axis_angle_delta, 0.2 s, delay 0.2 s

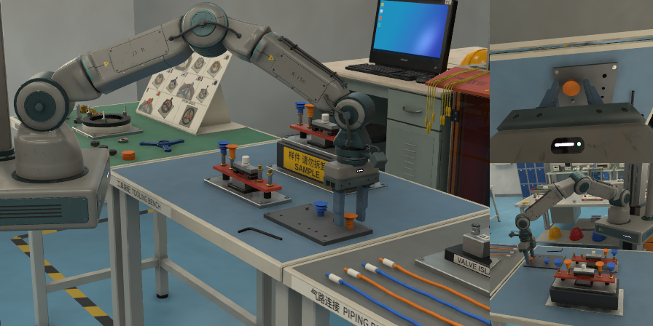R 693 -174 33, -1 0 -100, -87 -49 1, 48. Base. Camera 357 -1750 591, 7 96 -27, 100 -8 0

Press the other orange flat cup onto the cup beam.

position: 0.0 0.1 -0.2; rotation: 0.07 -0.98 0.21 0.1; gripper: 0.0
base: 0.0 0.0 0.0
